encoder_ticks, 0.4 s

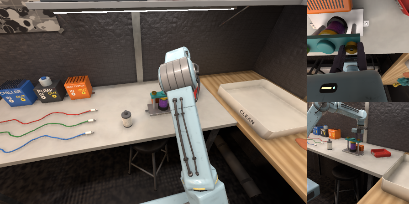R joints -10 39 -36 75 -2 87 119, 633 -105 984, 0 1 -100, 16 -99 0, 29. Torso joints 428. Base. Head -12 40. Camera 24 166 1426, 75 -16 -64, -21 -98 0
1935,2491,1634,2902,2024,3038,3398,29,428,0,0,2048,1908,2499

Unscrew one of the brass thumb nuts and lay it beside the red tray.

2018,2473,1800,2874,1924,3026,2881,0,428,0,0,2048,1907,2499
